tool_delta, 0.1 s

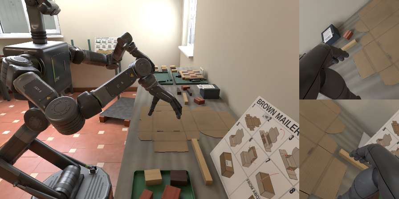R 54 368 714, -4 100 0, 100 4 -1, 96, tips 15 -12 123, 21 106 124, 4 106 125, -13 107 122, -28 104 102. L -44 298 1147, 0 100 0, -100 0 1, 96, tips 15 12 123, 21 -106 124, 4 -106 125, -13 -107 122, -28 -104 102. Base. Camera 1304, -1 39 92, 100 2 0

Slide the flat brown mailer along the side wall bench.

R500529529500500500500t500500500r500500500 L500457536499499500500 B500500500
